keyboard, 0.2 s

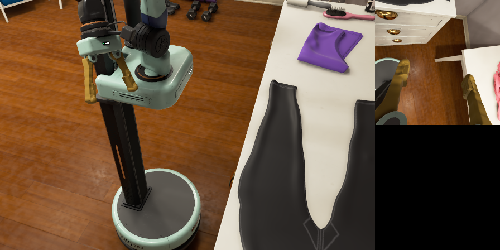R -175 457 574, 20 84 -51, -64 -28 -71, 100. Camera 932, -1 70 71, 100 1 0

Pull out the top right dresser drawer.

> d26 f29 s9 q5 l3
